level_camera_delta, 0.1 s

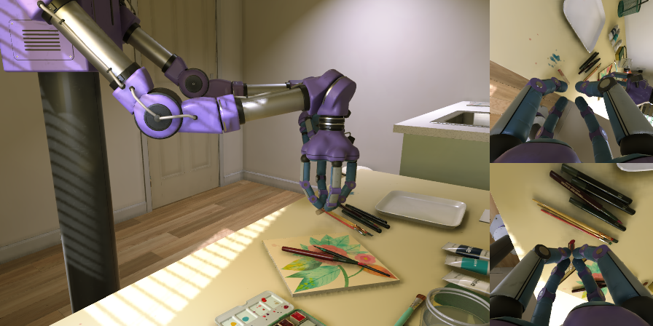R 198 318 833, -3 100 -8, 8 -7 -99, 10, tips 0 -14 178, 15 2 177, 2 15 178, -14 -2 177. L 262 258 1122, 14 69 -71, 70 -58 -42, 29, tips 0 24 178, 24 0 178, 0 -24 179, -24 0 179. Camera 1117, 0 25 97, 100 0 0

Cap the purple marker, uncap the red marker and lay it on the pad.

R487500510501519502490t500506497i491496494m498490494r508504495 L500500500500500500501t500500500i500500500m500500500r500500500
